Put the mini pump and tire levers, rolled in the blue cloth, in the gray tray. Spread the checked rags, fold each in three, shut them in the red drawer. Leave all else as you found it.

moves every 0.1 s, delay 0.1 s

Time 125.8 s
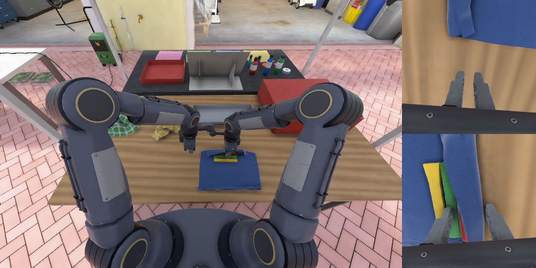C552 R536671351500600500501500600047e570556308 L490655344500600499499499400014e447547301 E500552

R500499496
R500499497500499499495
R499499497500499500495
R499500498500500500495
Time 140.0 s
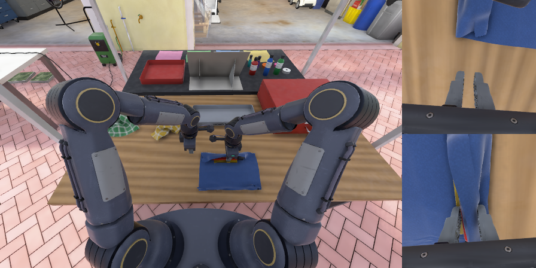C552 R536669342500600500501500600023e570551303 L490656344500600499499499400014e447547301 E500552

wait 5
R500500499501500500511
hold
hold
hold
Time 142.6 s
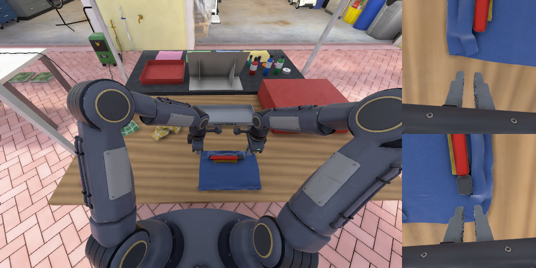C552 R562658342500600500501500600012e582546289 L500658344500600500499500400014e453549304 E500552

R515509499 L515508499
R507505499 L508505499
hold
hold
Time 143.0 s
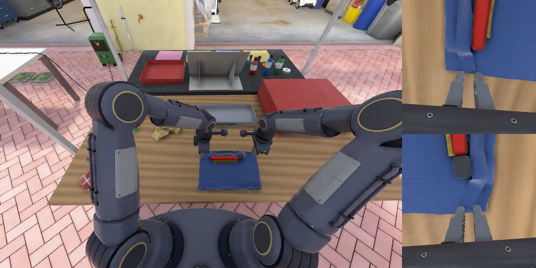C552 R568661342500600500501500600012e585548289 L505662344500600500499500400014e458552306 E500552

hold
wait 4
R499503500500500500505 L498502499500500500503
R498506501500500500513 L498506499500500500511
R498510502 L498510499
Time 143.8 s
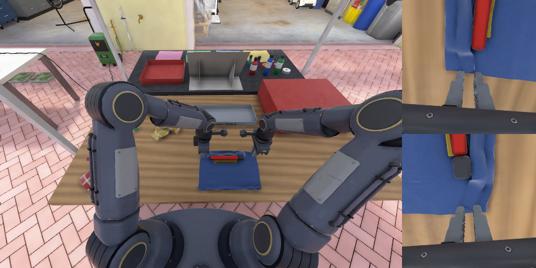C552 R567662343500600500501500600012e585548289 L505662344500600500499500400014e458552307 E500552

R499511502500499500522 L498512499500500500520
R499513501 L498513499
R499513500 L499513499
R499514500 L499514499
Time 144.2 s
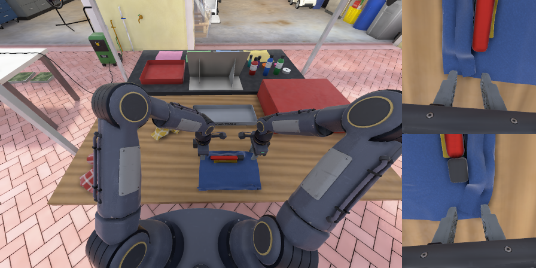C552 R567667344500600500501500600034e585550293 L504667344500600500499500400034e459554309 E500552

R499513499 L499513500
R499510499 L499510499
R499507499 L500507499
R500503500 L500503499
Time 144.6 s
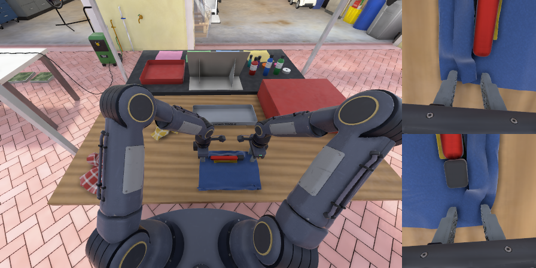C552 R567673343500600500500500600034e585553297 L504672344500600500499500400034e461556311 E500552

hold
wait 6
R499499498500500500495 L499500499500500500495
R499499497500500500489 L499500498500500500489
R499499497
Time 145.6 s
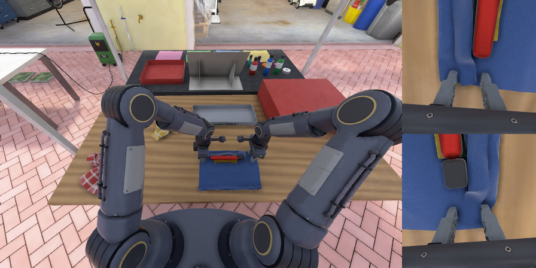C552 R567673344500600500500500600034e585554297 L504673344500600500499500400034e462557311 E500552

R500500497501500500483 L500499498500500500484
R500500497 L500499498
R500499497500500500491 L500499497500500500491
R499498497 L499499497500500500491
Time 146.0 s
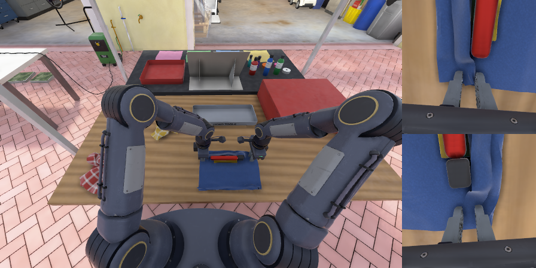C552 R567673343499600500500500600017e585553297 L504673344500600500499500400018e462557311 E500552

R499499497500500500497 L499499498500500500497
R499499497 L499499498
R499499497500500500495
R499499497 L500500498
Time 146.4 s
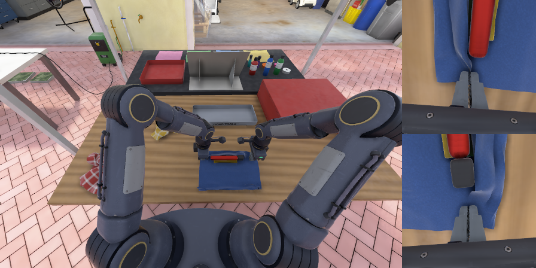C552 R567673342499600500500500600001e585553296 L504673343500600500499500400002e462556311 E500552

R499499497 L500500498
hold
L499499499
hold
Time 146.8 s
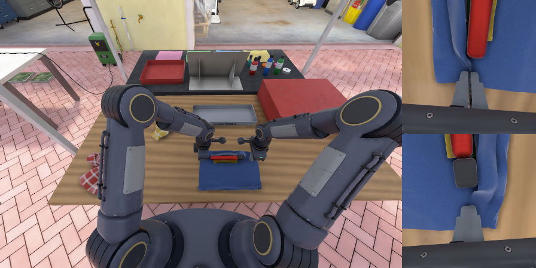C552 R567673341499600500500500600000e585552296 L504673342500600500499500400002e462556311 E500552

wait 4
R500499499500500499510
R500498500500500499514
R500498501
R500497502501501500527
R500498502
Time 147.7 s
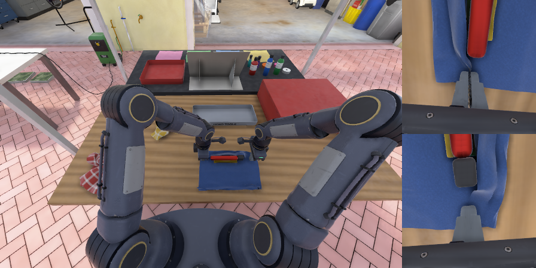C552 R567673341500600500500500600002e585552296 L504673342500600500499500400002e462556311 E500552

R499498502500500500520
R499499501
hold
R500500500
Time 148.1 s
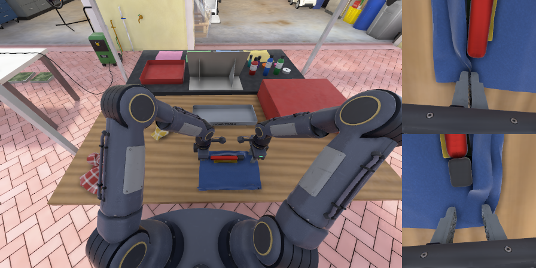C552 R567672342500600500501500600036e585552296 L504673342500600500499500400002e462556311 E500552

hold
hold
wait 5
R499500499
hold
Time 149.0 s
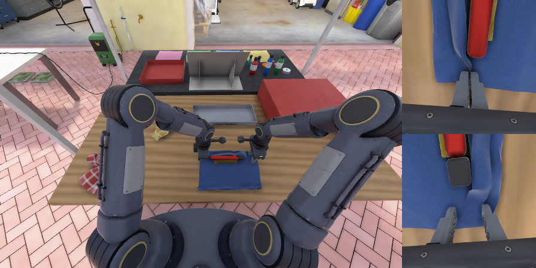C552 R567672343500600500501500600036e585553296 L504673342500600500499500400002e462556311 E500552

R499501499
hold
R499501499
R499501499
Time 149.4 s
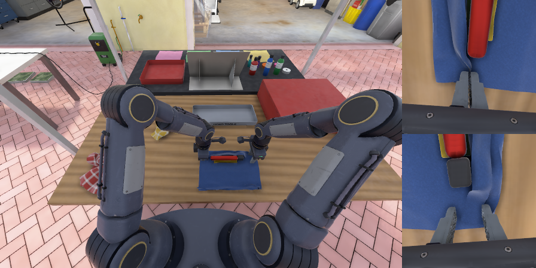C552 R567673343500600500501500600036e585553297 L504673342500600500499500400002e462556311 E500552

hold
R500500499
R500500499
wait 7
R499499499500500499494
R499499498500500499488
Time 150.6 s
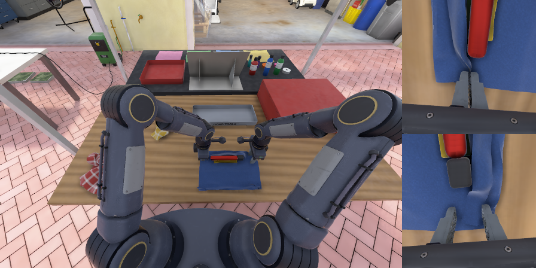C552 R567673342500600500501500600036e585553297 L504673342500600500499500400002e462556311 E500552

hold
R500499498501500500482
R500499498
R500499497500500500491
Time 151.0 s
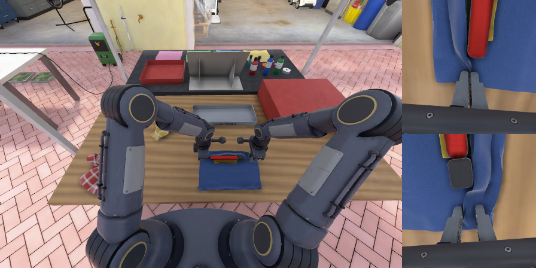C552 R567673342501600500501500600018e584553297 L504673342500600500499500400002e462556311 E500552

R499499498500500500491
R499499498500500500497
hold
R499500497
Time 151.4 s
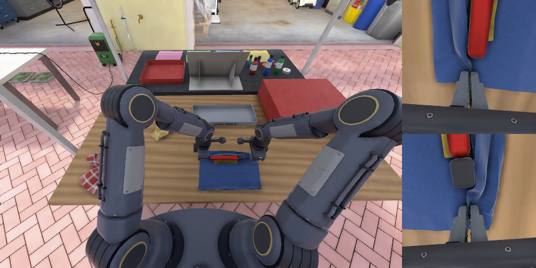C552 R567673342501600501501499600003e584552296 L504673342500600500499500400002e462556311 E500552

hold
R500500497
hold
hold
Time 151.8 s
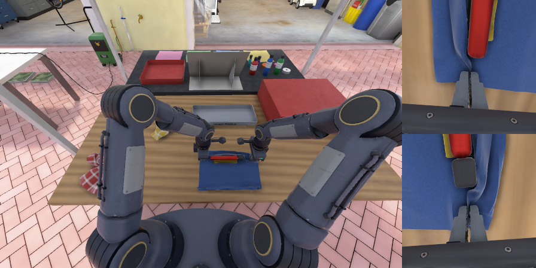C552 R567673341501600501501499600003e584552296 L504673342500600500499500400002e462556311 E500552

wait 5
R500498501 L499497501
R500495503 L499494502
R500491504 L499490504
R500488505499500501500 L499488504
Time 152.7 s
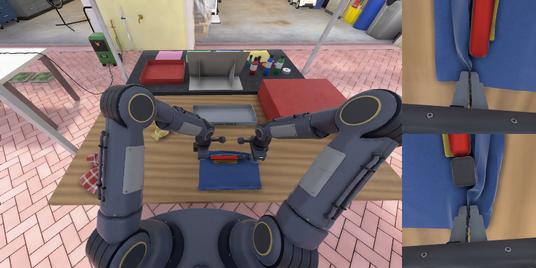C552 R567672342501600500501500600003e585552296 L504672343500600500499500400002e461556311 E500552

R500487504 L499487503
R501487502 L498487501
R500486500 L498486500
R500485500 L498485499
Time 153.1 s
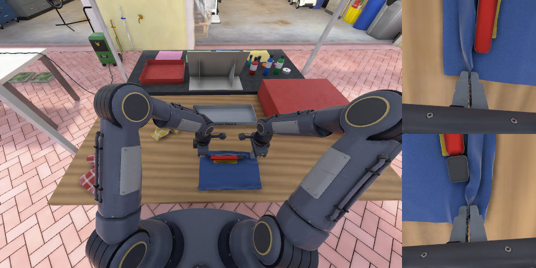C552 R568668343500600499501501600003e585551294 L504667344500600500499500400002e459554309 E500552

R500486499 L499486499
R500486500 L499486499
R500488499 L499488499
R500491499 L499492499
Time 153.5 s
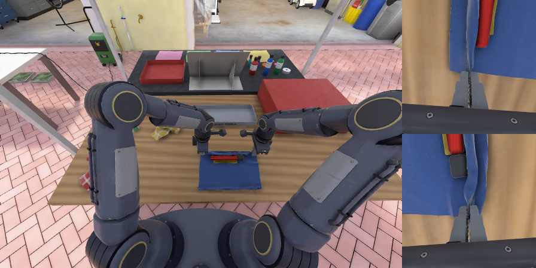C552 R568662343500600499501501600003e585549290 L503662345500600500499500400002e457552307 E500552

R500495499 L499496499
hold
hold
hold
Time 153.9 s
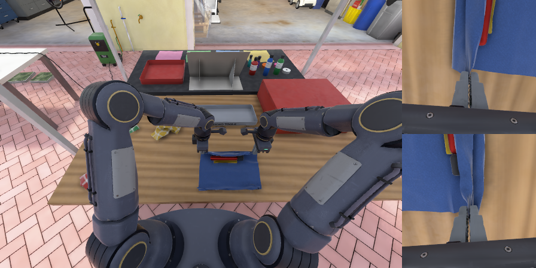C552 R568660343500600499501501600003e585548289 L503660345500600500499500400002e457551306 E500552

R499498497 L499497497
R500497494 L499495494501500499500
R500496491501500499500 L499494491
R500497490 L499495489
R499498490 L499498488
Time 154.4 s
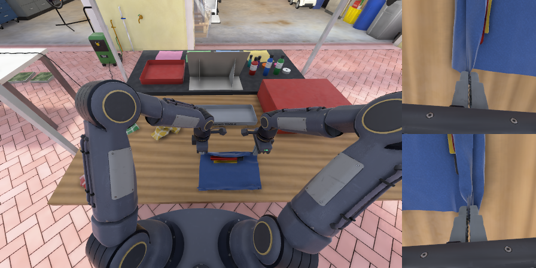C552 R568659342500600500501500600003e585547287 L503658343501600500499500400002e456549304 E500552

R500501489 L499501487
R500504489 L499505488
R500506489 L500506488
R499507490 L500508488
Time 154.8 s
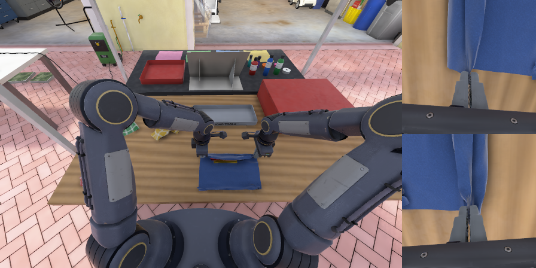C552 R568659338500600500501500600003e585545285 L503658339501600500499500400002e456548302 E500552

R499508490 L500509489
R499509491 L499509490
R500508493 L499509492
R499508494 L500509493
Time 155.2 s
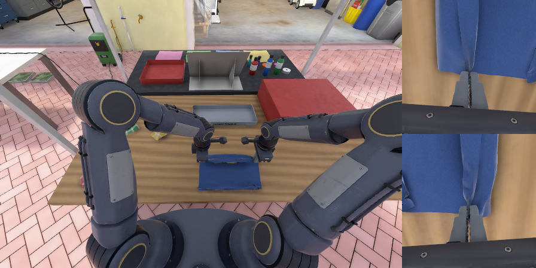C552 R568663334500600500501500600003e585546285 L503662334501600501499501400002e457548302 E500552

R499509494 L500511493
R498510495 L500511493
R498510495 L500511495
R498508496 L500509496
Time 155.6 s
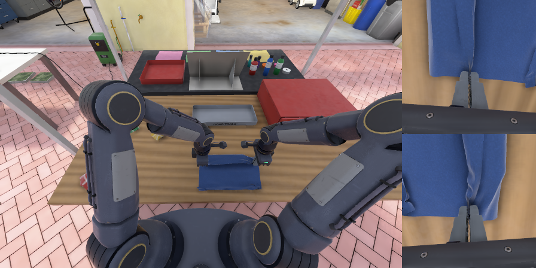C552 R568667332500600500501500600003e585547287 L503666332501600500499500400002e459549303 E500552

R499505498 L500507497
hold
R500501499
hold
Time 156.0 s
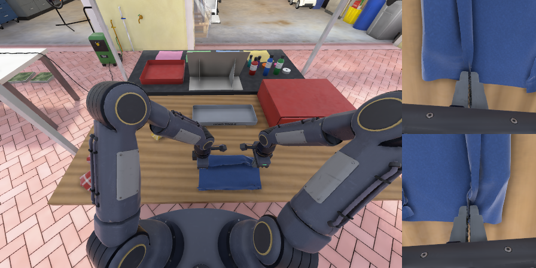C552 R568670331500600500501500600003e585548289 L503670330500600500499500400002e461550305 E500552

hold
R499499499
R499499499500500500515 L500500499500500500516
hold
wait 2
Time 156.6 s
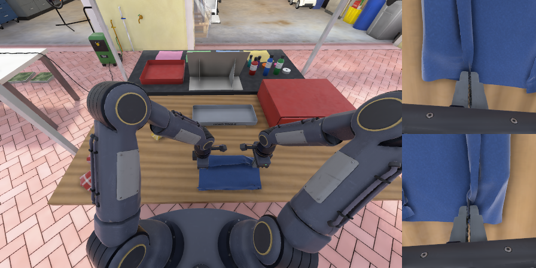C552 R568670331500600500501500600003e585548289 L504670330500600500499500400002e461550305 E500552

L499499499
hold
hold
hold
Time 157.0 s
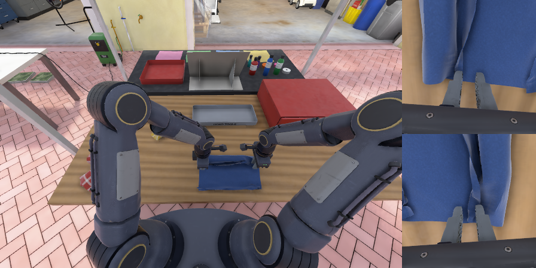C552 R568670331500600500501500600018e585548289 L504670330500600500499500400018e461550305 E500552

hold
R499498494 L499499495
R499497488500500500506 L499498489500500500506
R499493483 L499494484
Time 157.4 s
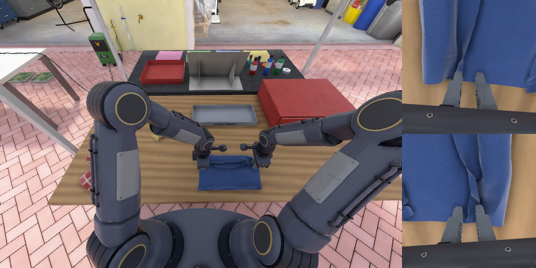C552 R568670331500600500501500600018e585548288 L503670330500600500499500400018e461550304 E500552

R499489481500500500510 L500490483500500500510
R497485481 L500485483
R496484481500500500513 L500484483500500500513
R495488481 L501488483
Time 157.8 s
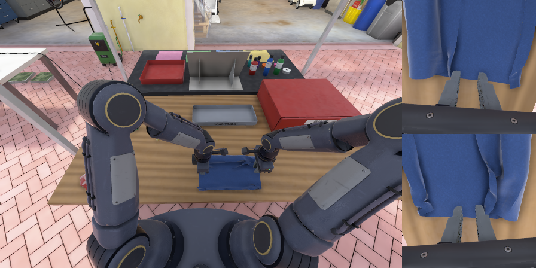C552 R567666324500600500501500600018e585544281 L503666323500600500499500400028e460546300 E500552

R495493480500500500508 L501493482
R494497480 L501497481
R494499479 L502500479500500500504
R493502477 L502503477
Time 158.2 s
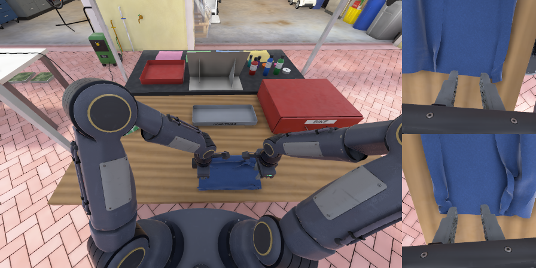C552 R565663316500600500501500600033e584541274 L504663317500600500499500400031e459543295 E500552

R493504477500500500503 L502504478
R494505481 L501505481
R495505487 L501504486
R497503493 L500503492
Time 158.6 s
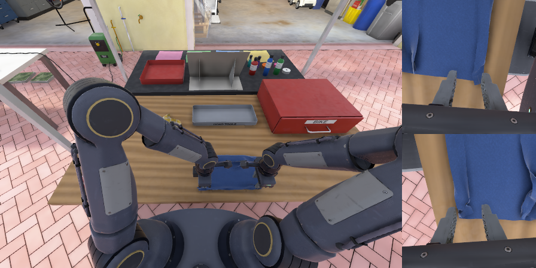C552 R563664308500600500501500600036e583539271 L505664308500600501499501400035e462542293 E500552

hold
hold
hold
R499501499 L500501499
R497504498 L501504498
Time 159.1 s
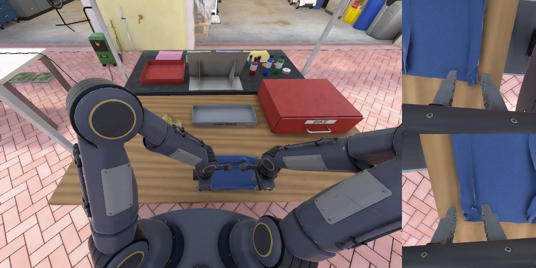C552 R562665306500600500501500600036e583539272 L505665306500600500499500400035e463542292 E500552

R496507498 L502507498
R494508498 L502508498
R494509498 L502509498499500500500
R494509497 L501509497
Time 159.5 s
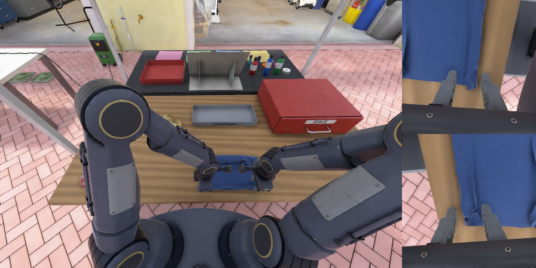C552 R561668306500600500501500600036e582540275 L506668306500600500499500400035e466543293 E500552

R494509498 L502509497
R495508498 L502509497
R496507498 L501507498
R497505498 L501505499
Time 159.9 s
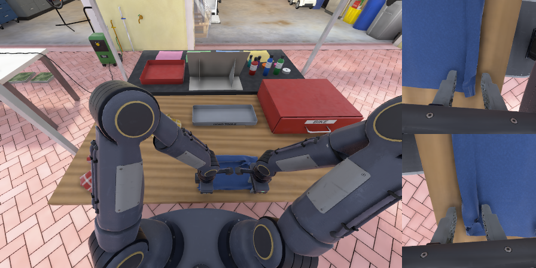C552 R559672305500600500501500600036e581542281 L507672305500600499499499400035e469545295 E500552

hold
hold
R499499500 L499499499
hold
